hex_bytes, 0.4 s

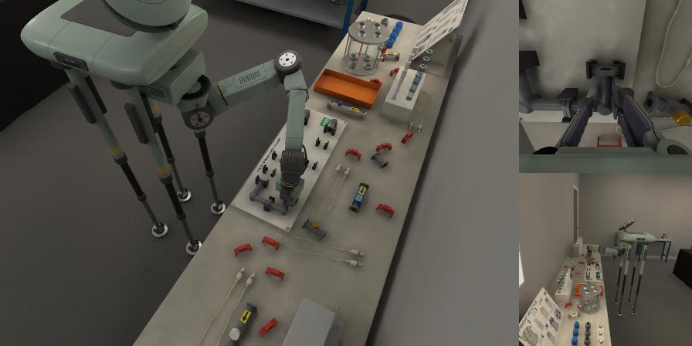R 97 1040 621, 1 100 0, 89 0 -46, 19. Base. Camera 1080, 0 81 59, 100 1 0

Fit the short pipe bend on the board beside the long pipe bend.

7FF7FF81B800800800B5E800800800
